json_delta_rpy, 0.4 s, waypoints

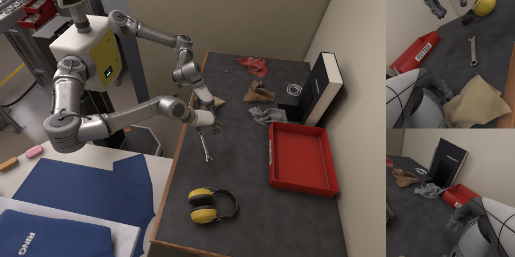R 695 -282 1071, 6 20 -98, 96 26 11, 50, tips 13 18 134, 25 83 136, 7 84 136, -11 84 131. L 648 -80 944, 0 1 -100, -81 58 0, 42, tips 13 -17 134, 25 -75 136, 7 -74 135, -11 -69 131. Base. Camera 775 -879 1820, -14 61 -78, 98 22 -1

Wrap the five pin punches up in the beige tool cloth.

{"right": {"position": {"x": 0.2, "y": 0.1, "z": -0.1}, "thumb": {"thumb_x": -0.4, "thumb_y": -0.1, "thumb_z": 0.0}, "index": {"index_x": 0.0, "index_y": -0.4, "index_z": 0.0}, "ring": {"ring_x": 0.0, "ring_y": 0.2, "ring_z": 0.0}}, "left": {"position": {"x": -0.3, "y": -3.8, "z": -4.0}, "rotation": {"roll": -0.2, "pitch": 0.2, "yaw": -10.1}, "grip": 0.26, "thumb": {"thumb_x": 1.1, "thumb_y": -10.7, "thumb_z": -0.9}, "index": {"index_x": -0.7, "index_y": 6.6, "index_z": -2.0}, "middle": {"middle_x": 0.0, "middle_y": 3.0, "middle_z": -0.7}, "ring": {"ring_x": 0.0, "ring_y": 0.7, "ring_z": 0.4}}, "base": {"forward": 0.1, "left": -0.2, "turn_left": 0.0}}
